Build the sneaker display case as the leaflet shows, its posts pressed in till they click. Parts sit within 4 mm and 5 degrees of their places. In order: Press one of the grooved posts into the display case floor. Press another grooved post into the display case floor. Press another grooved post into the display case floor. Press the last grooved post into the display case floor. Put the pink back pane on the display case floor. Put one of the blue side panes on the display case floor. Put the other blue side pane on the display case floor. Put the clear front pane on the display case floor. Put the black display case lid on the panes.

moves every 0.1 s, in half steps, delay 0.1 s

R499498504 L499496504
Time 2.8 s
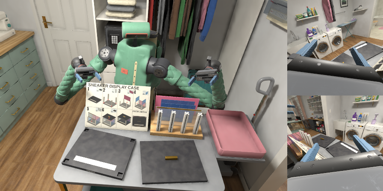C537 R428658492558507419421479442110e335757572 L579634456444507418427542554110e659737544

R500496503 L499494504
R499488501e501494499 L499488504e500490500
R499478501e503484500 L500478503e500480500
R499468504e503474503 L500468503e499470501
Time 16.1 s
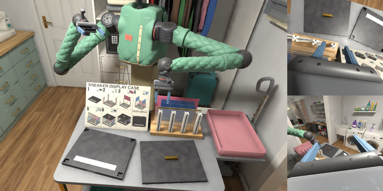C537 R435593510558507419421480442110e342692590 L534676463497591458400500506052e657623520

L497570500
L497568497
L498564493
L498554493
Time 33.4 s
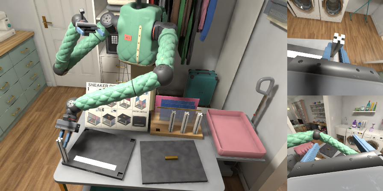C537 R434593510558507419421480442110e342692590 L404703402482562424403500523023e533627469

hold
hold
hold
hold
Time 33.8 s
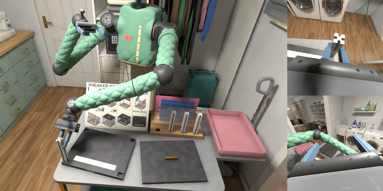C537 R435593511558507419421480442110e342692589 L405703402482562424403500523023e533627469

L503498503
L503502503501500499529
hold
hold
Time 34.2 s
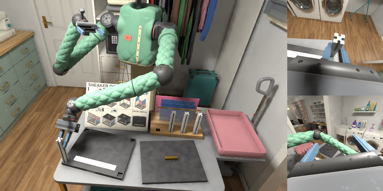C537 R434593511558507419421480442110e342692590 L404703402482562424403500523023e533627469

R504498501
hold
hold
L503494503
L503472503
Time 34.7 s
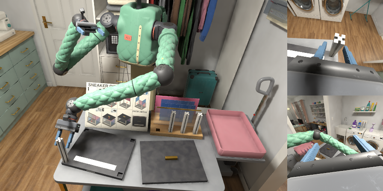C537 R435593511558507419421480442110e342692590 L405703402482562424403500523052e533627469

L503444503
L504414501e497462497
L511398506e508448497
Re502506510 L536400515503500500500e532450495
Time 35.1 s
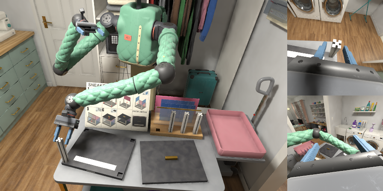C537 R434593511558507419421480442110e342692590 L405694403482562424403500523052e535622468

Re500506506 L565420527506498500500e558460495
L592456534508496500500e576478496
L607482540511496497500e585490499
L617500544514496497500e595498503
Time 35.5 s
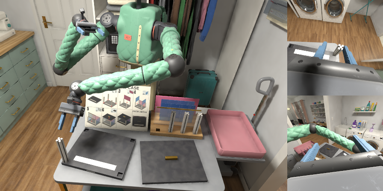C537 R435593511558507419421480442110e342692590 L416677407483565426403499522052e548611467

Re504508504 L612504545513496498500e592502506
L611504544510494498500e593500510
L614504547511494497500e591500513
L615508548513496498500e596504518
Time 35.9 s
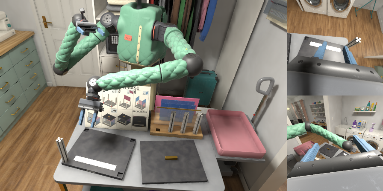C537 R435593510558507419421480442110e342692590 L439677416485571431402499519052e570609469

L614504547513496498500
L615508545513496498500
L612504545513496498500
L612506545511496497500e588502533
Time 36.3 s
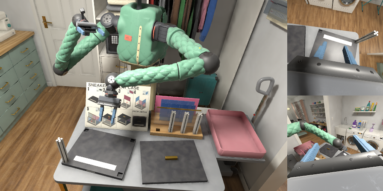C537 R435593511558507419421480442110e342692589 L462679426488576437401498517052e592609474

L612504545511494497500e587498537
L614504547511494497500e590500543
L611506547513496498500e593508548
L611502547513496498500e593506554
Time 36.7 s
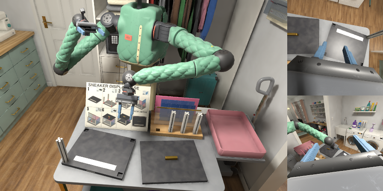C537 R435593511558507419421480442110e342692590 L486680435491581442401499513052e613609483

L611502547513496498500e588506558
L610504548511496497500e587510562
L608502547511496497500e586506567
L610500545511496497500e582504571
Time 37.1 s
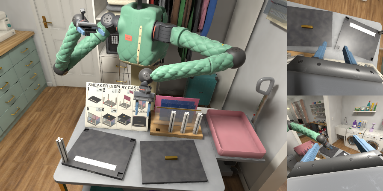C537 R435593511558507419421479442110e342693589 L509681444493586449401498510052e634610496

L611502547513494498500
L610504548513494498500
L608506547514494497500
L602508544
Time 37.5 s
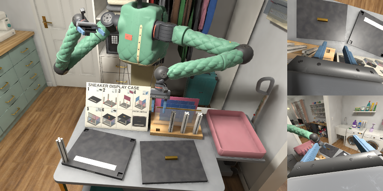C537 R435593511558507419421479442110e342692591 L532682453496590457400499507052e653611514

L597512541
L573512532
L548508522
L523502511
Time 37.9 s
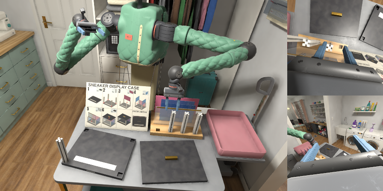C537 R435593511558507419421479442110e342692591 L551685461497592460400499505052e667614533

L507500504
L499498501
hold
hold
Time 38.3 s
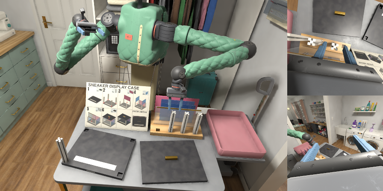C537 R435593510558507419421480442110e342692591 L555686462498592460400500505052e669615537

hold
L497496506
L496496504
hold
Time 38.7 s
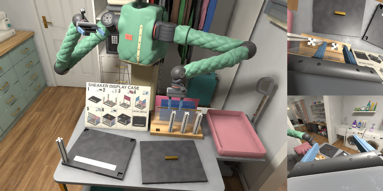C537 R435593510558507419421479442110e342692591 L555686462498592460400500505052e669615537

hold
hold
hold
L499516501
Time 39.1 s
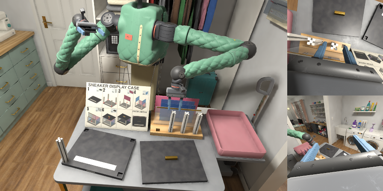C537 R435593510558507419421480442110e342692591 L554686462498592460400500505052e669615537

L497538497500502500500
L497554494
L498556493
L499548496
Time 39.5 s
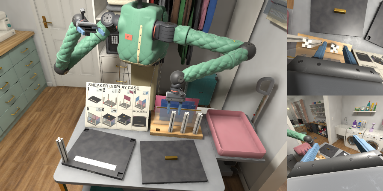C537 R435593510558507419421480442110e342692591 L554694461497592461400500506052e668616535

L499532499500500500500
L499518501
hold
hold
